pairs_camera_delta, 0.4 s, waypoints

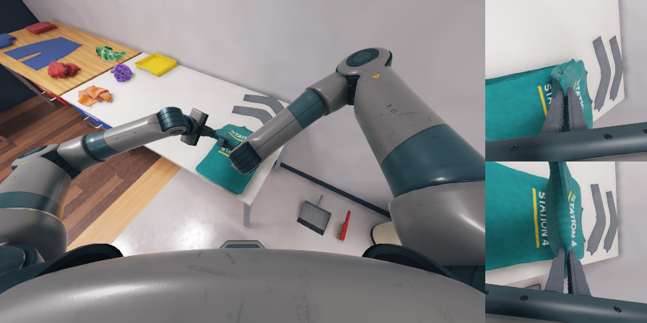R 32 -49 681, 10 -15 98, 56 -81 -18, 7. L -141 -133 737, 27 -5 96, 42 -89 -16, 8. Base. Head 0 57. Camera 1547, 0 -54 -84

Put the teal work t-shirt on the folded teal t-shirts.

R: position x=-48 y=+120 z=+34 rotation rx=-0.5 ry=-0.3 rz=+0.2 grip=-1 | L: position x=-48 y=+120 z=+33 rotation rx=-0.1 ry=+0.0 rz=-0.1 grip=-2 | base forward=+0 left=+0 turn_left=+0.0 | head pan=-0.1 tilt=+0.0
